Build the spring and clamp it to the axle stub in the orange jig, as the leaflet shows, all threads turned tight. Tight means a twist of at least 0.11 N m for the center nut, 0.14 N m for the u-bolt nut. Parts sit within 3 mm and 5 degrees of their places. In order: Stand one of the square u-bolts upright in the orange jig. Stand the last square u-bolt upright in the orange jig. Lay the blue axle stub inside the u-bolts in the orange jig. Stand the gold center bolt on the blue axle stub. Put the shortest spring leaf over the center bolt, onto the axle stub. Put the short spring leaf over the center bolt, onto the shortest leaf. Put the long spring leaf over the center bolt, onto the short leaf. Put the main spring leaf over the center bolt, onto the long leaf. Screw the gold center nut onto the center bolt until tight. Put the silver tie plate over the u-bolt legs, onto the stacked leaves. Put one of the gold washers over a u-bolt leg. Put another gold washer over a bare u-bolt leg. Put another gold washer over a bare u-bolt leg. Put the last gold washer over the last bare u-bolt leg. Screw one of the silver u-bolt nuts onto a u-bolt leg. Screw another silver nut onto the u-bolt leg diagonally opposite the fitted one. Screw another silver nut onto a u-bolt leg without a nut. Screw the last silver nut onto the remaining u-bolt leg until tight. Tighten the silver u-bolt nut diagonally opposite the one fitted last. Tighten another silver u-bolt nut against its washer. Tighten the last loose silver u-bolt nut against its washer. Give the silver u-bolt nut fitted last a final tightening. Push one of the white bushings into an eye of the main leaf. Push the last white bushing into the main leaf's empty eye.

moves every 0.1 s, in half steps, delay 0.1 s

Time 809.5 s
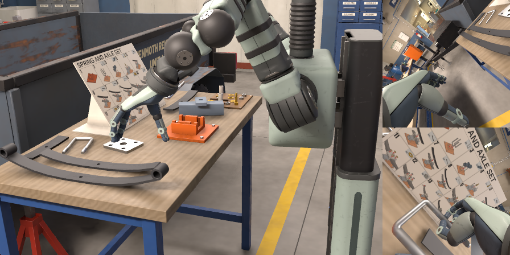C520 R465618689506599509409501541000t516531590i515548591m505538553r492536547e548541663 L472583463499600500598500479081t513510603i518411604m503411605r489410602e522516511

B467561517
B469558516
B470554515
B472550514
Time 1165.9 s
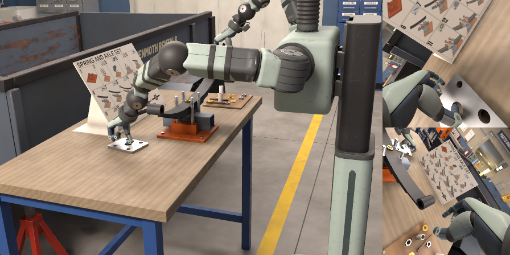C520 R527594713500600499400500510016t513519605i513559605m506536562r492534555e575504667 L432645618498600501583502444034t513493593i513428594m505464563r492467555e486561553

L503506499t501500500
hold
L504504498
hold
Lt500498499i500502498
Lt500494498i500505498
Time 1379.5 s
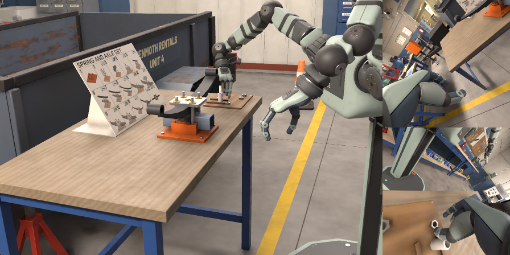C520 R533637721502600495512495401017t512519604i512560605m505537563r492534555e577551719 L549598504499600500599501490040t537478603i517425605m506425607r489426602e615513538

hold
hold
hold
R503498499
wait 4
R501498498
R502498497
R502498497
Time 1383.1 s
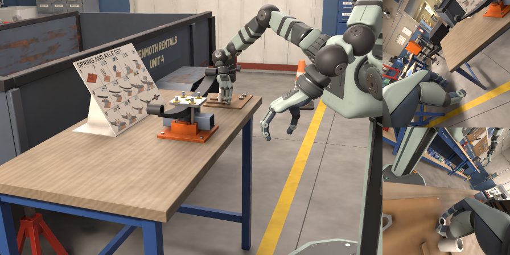C520 R533644720501600496513495401007t513526604i513554605m505537561r492534554e574555719 L549598503499600500599501490040t537478603i517425605m506425607r489426602e615513538

R501494498t501510497m500500497
R501490498r500500498
R503486499m500500497r500500498
R503482499r500500498
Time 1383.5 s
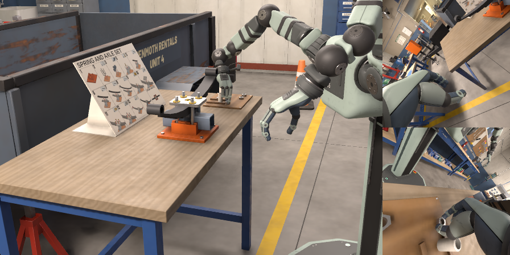C520 R533643720501600495513495401006t513526604i513553605m505537558r492534552e574555719 L549598503499600500599501490040t537478603i517425605m506425607r489426602e615513538

R503478499
R501480498m500500498r500500498
R501486498
hold
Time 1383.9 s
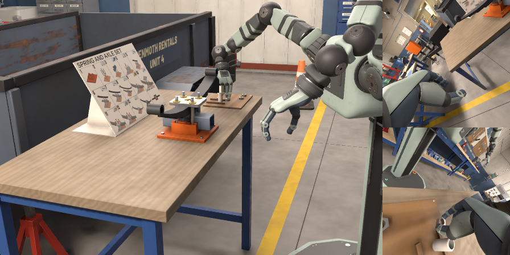C520 R533639720501600495513495401006t513526604i513553605m505537556r492534550e576552719 L549598503499600500599501490040t537478603i517425605m506425607r489426602e615513538

R503496499m500500498r500501498
hold
hold
hold
R503478499m500501499r499501499
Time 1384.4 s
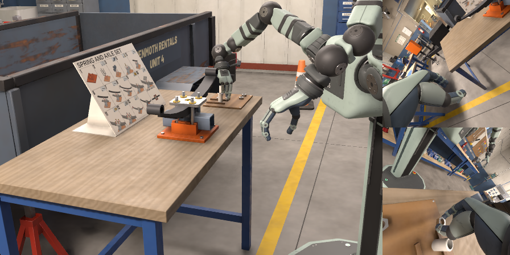C520 R533639720502600495513495401006t513526604i513553605m506537553r492535547e576552719 L549598503499600500599501490040t537478603i517425605m506425607r489426602e615513538

R503456499
R502426497
R502406494500498500500
R501402484500494500500
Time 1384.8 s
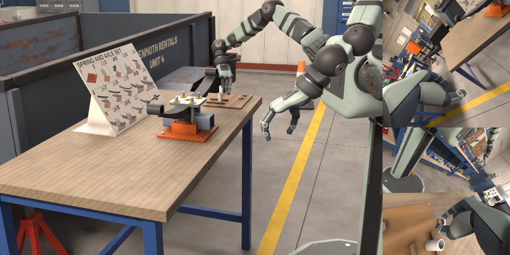C520 R533630720501600495513495401007t513526604i513553605m506538552r491536546e579548718 L549598503499600500599501490040t537478603i517425605m506425607r489426602e615513538

R500414467500488500500
R498432437500478500500
R495452409500468500500
R493470393500464500500
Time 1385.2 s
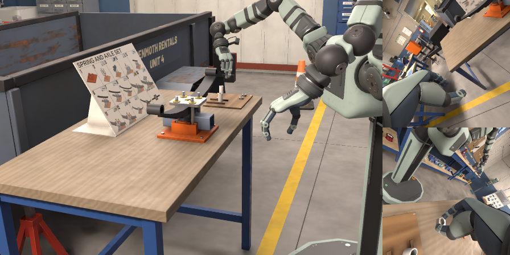C520 R532612713501600496523495403007t513526604i513553605m506538552r491536546e583538714 L549598504499600500599501490040t537478603i517425605m506425607r489426602e615513538

R493482389500462500500
R496488388498460499500
R496490388498460499500
R496492388500460500500
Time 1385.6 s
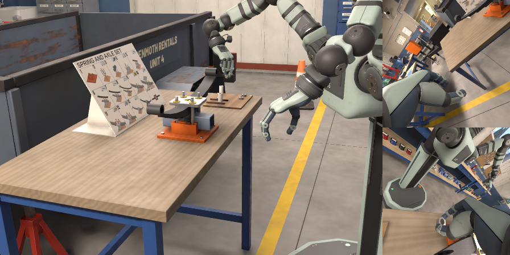C520 R531608693503600497545496411007t513526604i513553605m506538552r491536546e577532702 L549598503499600500599501490040t537478603i517425605m506425607r489426602e615513538

R496492388500460500500
R496492388500460500500
R495490390500462500500
R494490391500462500500
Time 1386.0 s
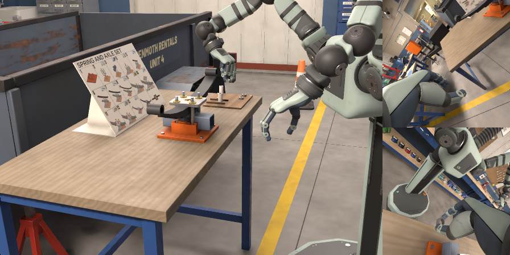C520 R529606666504600498572495431007t513526604i513553605m506538552r491536546e570530690 L549598503499600500599501490040t537478603i517425605m506425607r489426602e615513538

R495490390498462499500
R495492390498460499500
R494492391499460502500e461526442
R495492392499462502500e465528437
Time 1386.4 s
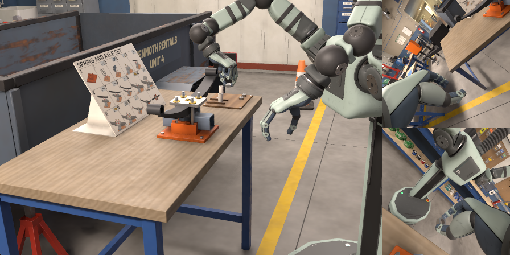C520 R528604642505600499589495455007t513526604i513553605m506538552r491536546e562533678 L549598503499600500599501490040t537478603i517425605m506425607r489426602e615513538

R496490395500464500500
R496492410500468500500
R496494428498474499500
R499496450497482501500
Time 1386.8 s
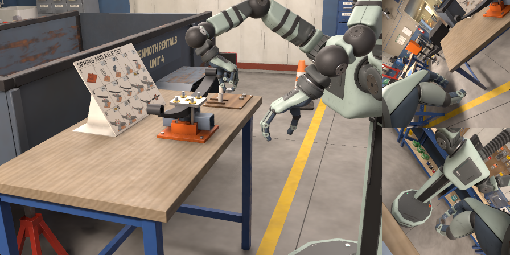C520 R527602620505600501598495480007t513526604i513553605m506538552r491536546e555540665 L549598503499600500599501490040t537478603i517425605m506425607r489426602e615513538

R501498469499488502500
R501498487
hold
hold
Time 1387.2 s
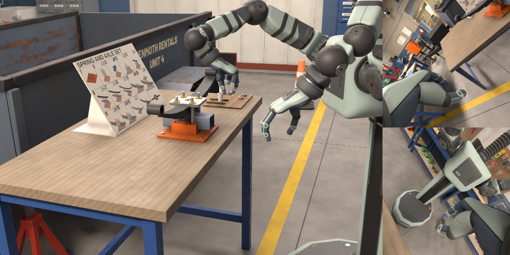C520 R526602612505600501599495490007t513526604i513553605m506538552r491536546e552544658 L549598503499600500599501490040t537478603i517425605m506425607r489426602e615513538

R502498504
hold
B506500496
B516501488
B527501479
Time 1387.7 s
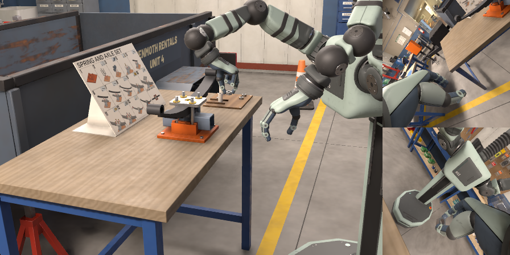C520 R526602613505600500599495489007t513526604i513553605m506538552r491536546e552544659 L548598503499600500599501489040t537478603i517425605m506425607r489426602e614513538

B537501472
B545501466
B550501462
B551501460
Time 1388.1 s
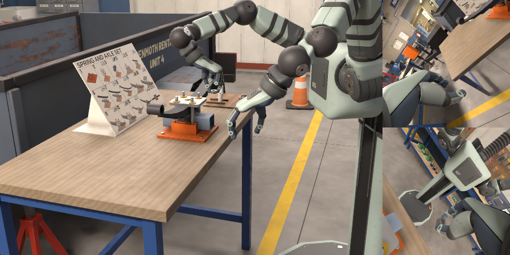C520 R514602618505600500598495483007t513526604i513553605m506538552r491536546e541544663 L529598507499600500599501483040t537478603i517425605m506425607r489426602e593513538

B551501461
B547501463
B542501468
Rt500510497 B534501474
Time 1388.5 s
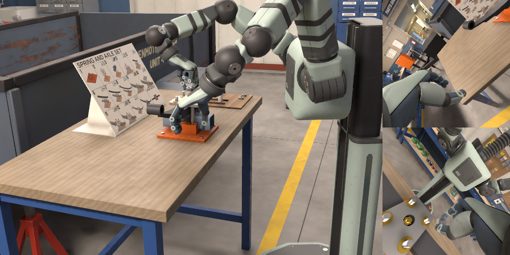C520 R491602631505600499595495470007t513526604i513553605m506538552r491536546e526544671 L492598519499600500596501470040t537478603i517425605m506425607r489426602e564513541

B524501481
B513500489
hold
hold
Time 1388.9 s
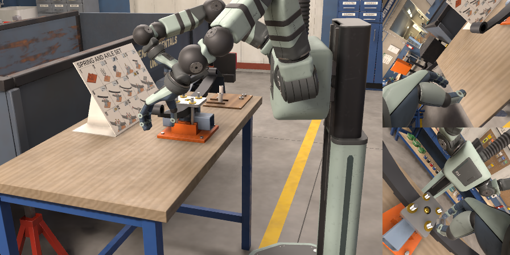C520 R481602638505600499593495465007t512526604i513553605m506538552r491536546e519543676 L476598526499600500594501465040t537478603i517425605m506425607r489426602e549513544

hold
hold
hold
hold
